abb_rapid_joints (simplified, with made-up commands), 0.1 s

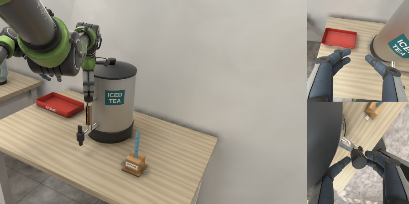R joints -52 44 47 6 -64 166, 482 299 277, -9 -19 -98, -42 -88 21, 34, tips 0 -26 146, 12 25 147, -12 25 146. L joints 57 -5 108 52 -94 54, 423 508 269, 54 27 -80, 44 -90 0, 34, tips 0 26 145, 12 -25 147, -12 -25 147. Torso joints 803. Base. Camera 60 -545 724, 60 65 -46, 76 -64 10
T_ROB_R: MoveAbsJ [-51.9,44.3,46.7,6.5,-63.6,165.8], v10, fine, tool0;
T_ROB_R: g_MoveTo 33.9;
T_ROB_R: Set_thumb [0.0,-26.1,145.6];
T_ROB_R: Set_index [11.5,24.6,146.8];
T_ROB_R: Set_middle [-11.5,25.0,146.4];
T_ROB_L: MoveAbsJ [56.7,-5.3,108.4,52.0,-94.0,53.8], v10, fine, tool0;
T_ROB_L: g_MoveTo 34.2;
T_ROB_L: Set_thumb [0.0,26.3,145.4];
T_ROB_L: Set_index [11.5,-25.1,146.8];
T_ROB_L: Set_middle [-11.5,-25.1,146.8];
Set_torso [802.6];
Set_base [0.0,0.0,0.0];

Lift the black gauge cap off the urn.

T_ROB_R: MoveAbsJ [-51.9,44.3,46.7,6.8,-63.7,165.3], v20, fine, tool0;
T_ROB_R: g_MoveTo 25.8;
T_ROB_R: Set_thumb [0.0,-21.1,145.6];
T_ROB_R: Set_index [11.5,19.6,146.8];
T_ROB_R: Set_middle [-11.5,21.9,146.4];
T_ROB_L: g_MoveTo 34.4;
T_ROB_L: Set_thumb [0.0,26.5,145.4];
T_ROB_L: Set_index [11.5,-24.9,146.9];
T_ROB_L: Set_middle [-11.5,-24.9,146.9];
Set_base [0.1,0.0,0.0];
